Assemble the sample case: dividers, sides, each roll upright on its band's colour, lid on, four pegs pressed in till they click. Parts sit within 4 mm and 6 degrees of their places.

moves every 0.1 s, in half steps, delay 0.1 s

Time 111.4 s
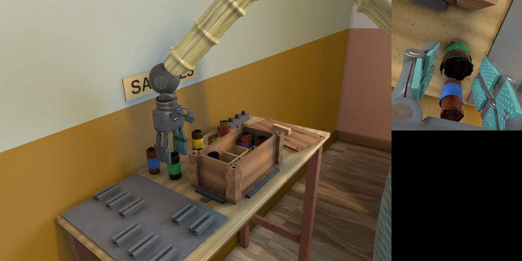C524 R477610456500600500436500424057e568474442

hold
hold
R502500501500500500479
hold
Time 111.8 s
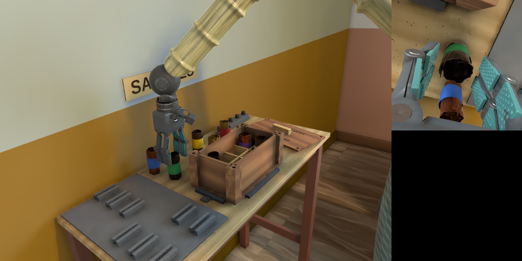C524 R477610456500600500436500424055e568474442

R500498500
hold
R498496499
R498480499500500500496
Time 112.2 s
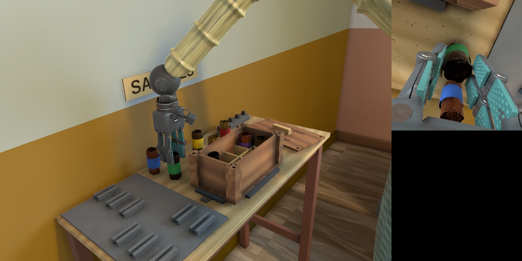C524 R477610456500600500436500424039e568474442

R501456498
R506430499
R513412503
R531408506
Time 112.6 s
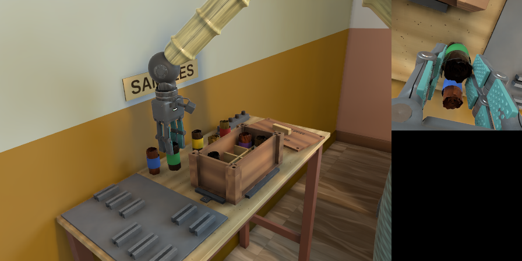C524 R479597456500600500436500424038e575468440

R548416510e571452499
R567432514e579456506
R582450518e584458506
R594466519e584462506
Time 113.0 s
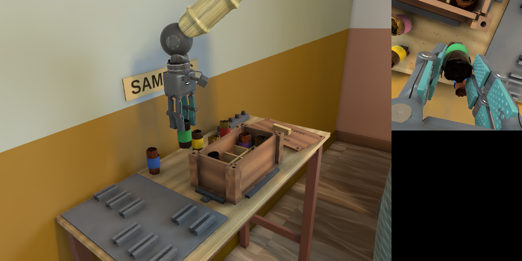C524 R490583458499600500436500424038e587460440

R597476519e584466506
R598484520e584472506
R598486520e584476506
R595492521e579480506
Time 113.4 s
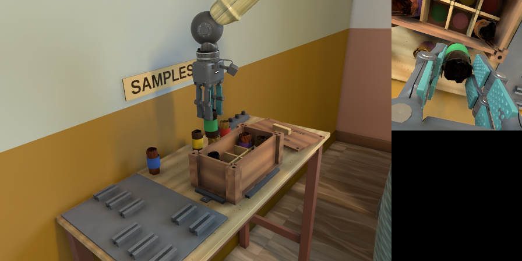C524 R510578462499600500436500423038e605453441

R589500519e571486507
R563516513
R534526506
R510520503
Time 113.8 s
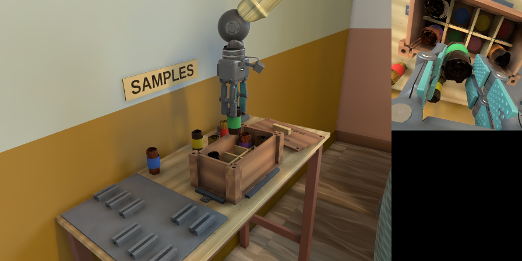C524 R527580466499600500436500423038e620450443

hold
R501498498
hold
R500502500
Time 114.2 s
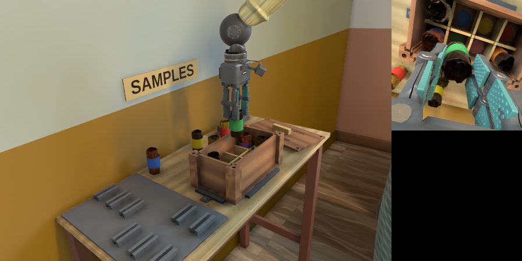C524 R527581466500600500436500424038e620450443

R497516500
R499532502497502500500
R500544500
R500550500
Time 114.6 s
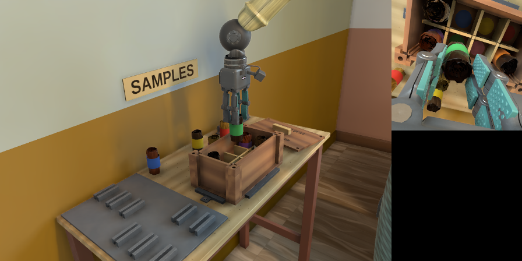C524 R527586466500600499435499424038e618451444

R501552498
R498552499e471516515
R500544500e475516513
R500536500e478512508
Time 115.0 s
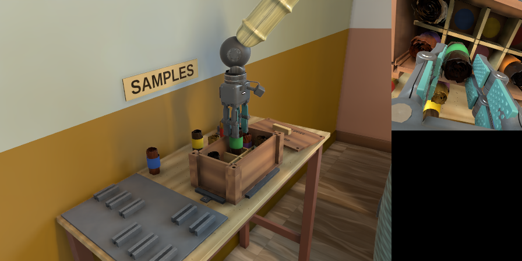C524 R527598466500600499435499424038e610455448

R501526498e482508507
R500522497e484508505
R498522499e486508505
R500520500e486508505
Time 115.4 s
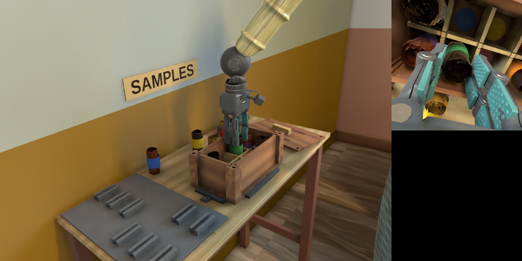C524 R527604466500600499435499424038e606457449

R500512500e493504502
Re497500500
hold
hold
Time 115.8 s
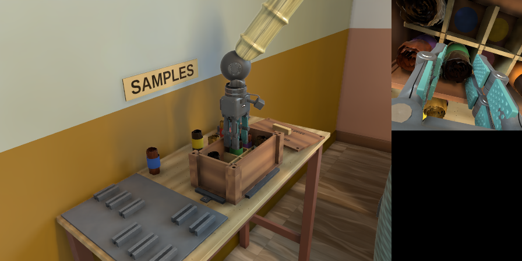C524 R527605466500600499435499424038e605457449

R500500500500500500510
R500502500500500500505
hold
hold
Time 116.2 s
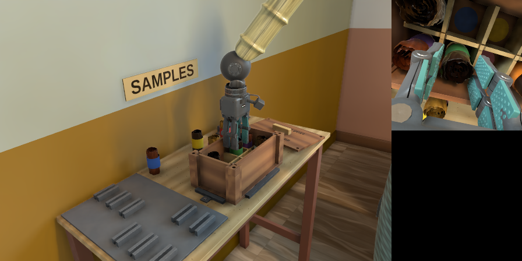C524 R527606466500600499435499424044e605458449

R500494500
R501478498
R500460500
R494450508
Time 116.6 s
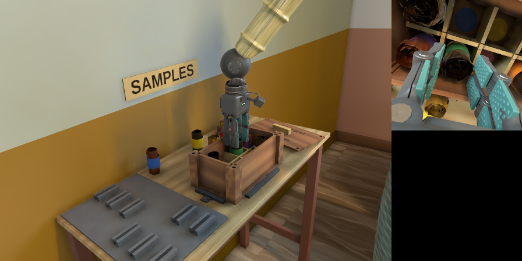C524 R527603466500600499435499424044e606457449

R483452522
R464472546e500514520
R451494563501500498500e477530533
R453508560
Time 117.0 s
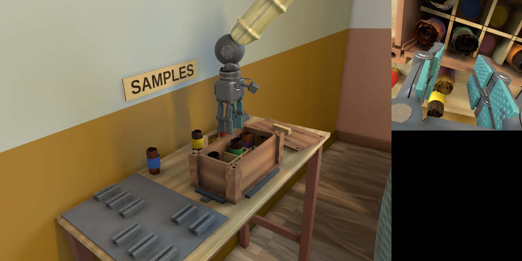C524 R521595475500600499435499424043e608458452

R467508543
R485502519
R496500505
hold
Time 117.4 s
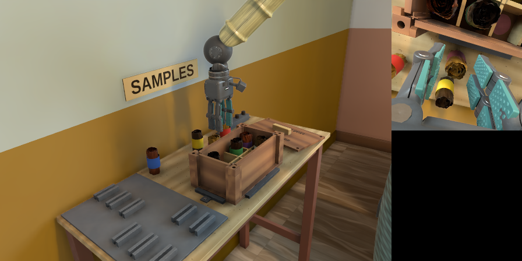C524 R516596481500600499435500424043e605461455

hold
R488510506500498500514
R476522512
R472542514
R476554512
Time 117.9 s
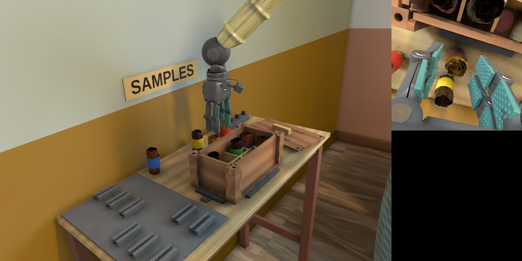C524 R514598482500600499435500424056e602463456

R485550506502500501500
R493540502
R498522499
hold
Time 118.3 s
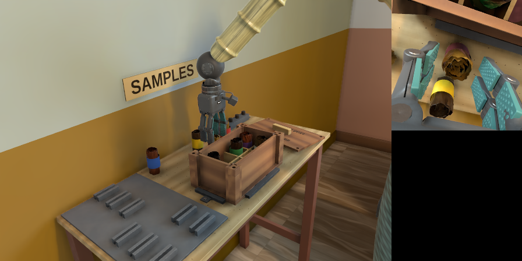C524 R510609484500600500435500424058e594469459

hold
hold
R501500498500500500479
hold
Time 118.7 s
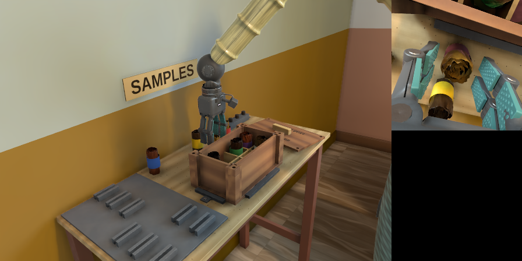C524 R510609484500600500435500424057e594469458

hold
R500500500500500500494
R500486500
R500466500e520488498
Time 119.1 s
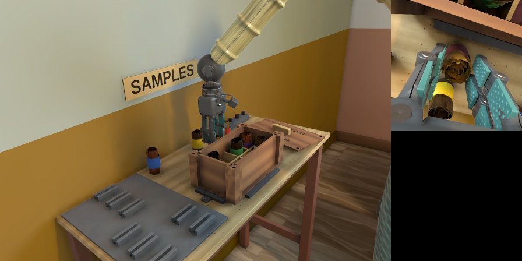C524 R510609484500600500435500424038e595469458

R498436499e532476492
R500410497e542466482
R504398485500500500507e545460471
R508398471e547456463
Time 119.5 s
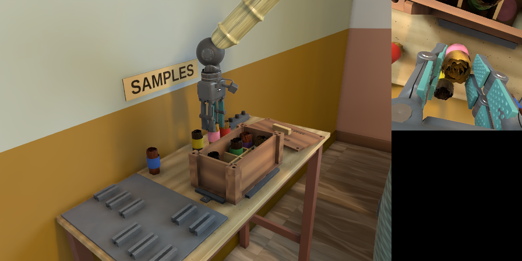C524 R510595483500600500435500424038e600464456

R513412447e543454455
R519436423e538456448
R524462407e529460446
R526482401e522466449
